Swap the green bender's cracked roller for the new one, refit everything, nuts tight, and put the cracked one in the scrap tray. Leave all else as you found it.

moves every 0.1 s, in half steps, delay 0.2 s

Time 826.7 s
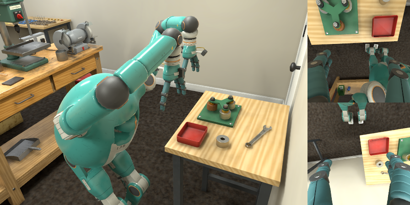C530 R510617459499600500555500583126t500425646i512574647m488574647e466579403 L535622525501600500444500417126t500575645i512426647m488426647e508582593

hold
R498492500e516516497 L500494500e517508503
R496476503e538532495 L498478502e540512507
R500462502500500498500e545530501 L498462502500500498500e542498506
R500456500e536516507 L500456500e527478503
R500462500e518496509 L500460500e515466501
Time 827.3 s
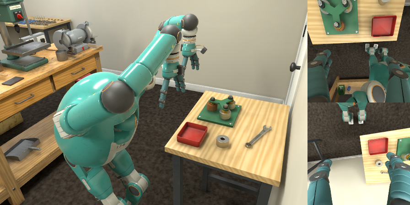C530 R510613459500600500555500583126t500425646i512574647m488574647e469582402 L535619525501600499444500417126t500575645i512426647m488426647e512584593

R502476498500500502500e505486505 L502474500500500502500e508470500
R504494497 L502494498e508488498
R504506497 Le507502497
hold
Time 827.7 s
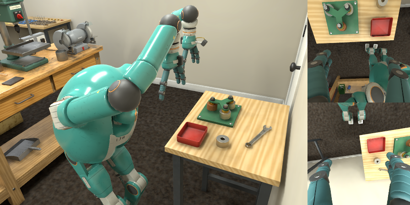C530 R510606459500600500555500583126t500425646i512574647m488574647e474582404 L535611525501600499444500417126t500575645i512426647m488426647e516578594

L500496500500500500500
L500498500
R495498497
R486500489e485492485
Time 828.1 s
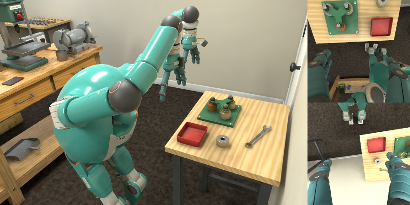C530 R510607459500600500555500583126t500425646i512574647m488574647e474583403 L535612525501600500444500417126t500575645i512426647m488426647e517578594

R473500475e466478470
R451498457e437466449
R434498442e413458437
R424498433e400464434
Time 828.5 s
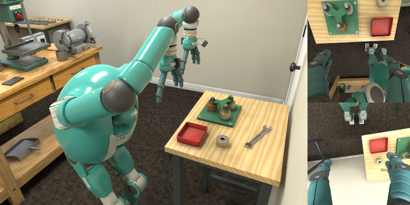C530 R506607455500600500555500583126t500425646i512574647m488574647e470580400 L535612525501600499444500417126t500575645i512426647m488426647e517578593

R421498430e394472439
R419500428e397488442
R419500428e404506445
R419498428e407516451
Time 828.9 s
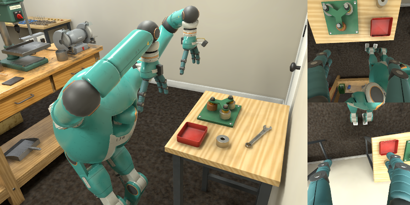C530 R489607440500600500555500583126t500425646i512574647m488574647e449573386 L535612525501600499444500417126t500575645i512426647m488426647e517578593

R421498428e406522457
R419500430e403526464
R419500428e401530470
R419498428e398530479
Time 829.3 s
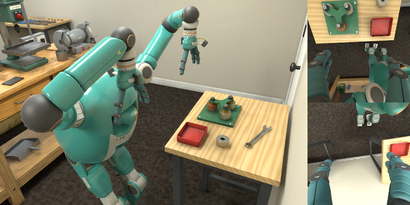C530 R472607425500600500555500583126t500425646i512574647m488574647e428576375 L535612525501600499444500417126t500575645i512426647m488426647e517578594

R424500431e402530488
R439500447e420524497
R456500460e436514504
R463498464e437502512
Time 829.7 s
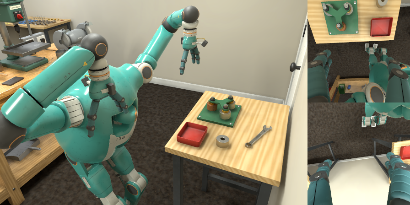C530 R455607410500600500555500583126t500425646i512574647m488574647e405583369 L535612525501600499444500417126t500575645i512426647m488426647e517578594

R465498468e440496518
R468500474e450500516
R478502480e462500513
R490502490
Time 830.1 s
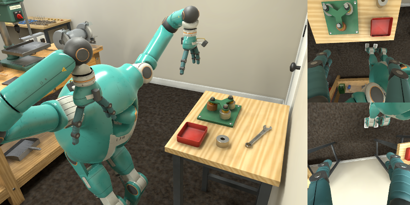C530 R447607402500600500555500583126t500425646i512574647m488574647e390584372 L535612525501600500444500417126t500575645i512426647m488426647e517578593

R497500496
hold
hold
hold
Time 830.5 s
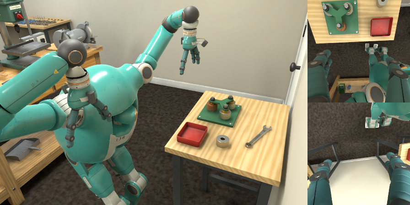C530 R444607400500600500555500583126t500425646i512574647m488574647e385585373 L535612525501600499444500417126t500575645i512426647m488426647e517578593

hold
B500502499
B499506497
B497511495
B496517493
B495522490
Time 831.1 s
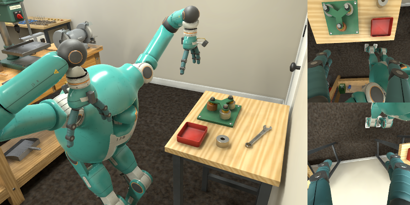C530 R445607401500600500556500583126t500425646i512574647m488574647e385585374 L536612525501600500444500417126t500575645i512426647m488426647e518578594

B494527488
B494530487
B493533486
B493535484
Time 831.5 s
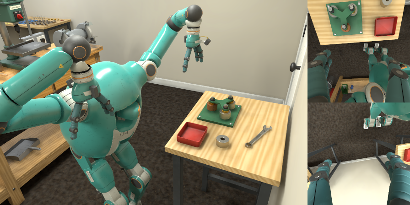C530 R445607411500600500558500581126t500425646i512574647m488574647e385585384 L540612532501600500441500419126t500575645i512426647m488426647e524578600

L500500502 B492536484
B492536484
B492535484
B493534484
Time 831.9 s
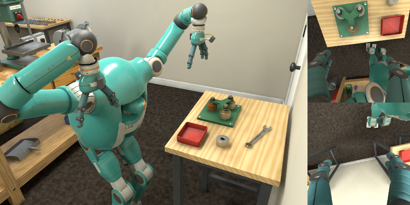C530 R447607425500600500562500578126t500425646i512574647m488574647e385585401 L548612541501600499438500422126t500575645i512426647m488426647e534578610

B494533485
B494530487
B494526489
B495521491
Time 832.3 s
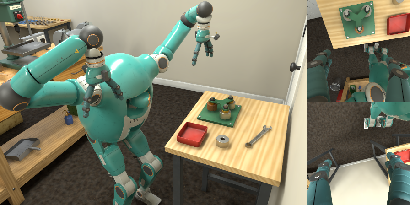C530 R449607438500600500566500575126t500425646i512574647m488574647e387585417 L555612550501600499434500425126t500575645i512426647m488426647e545578619

B496516492
B498511494
B499506497
hold
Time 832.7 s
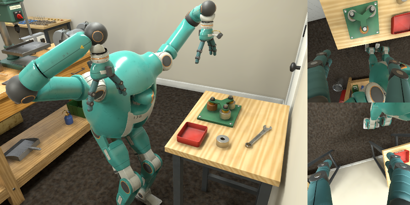C530 R451607446500600500568500574126t500425646i512574647m488574647e388585428 L560612555501600499432500427126t500575645i512426647m488426647e552578625

hold
hold
hold
hold
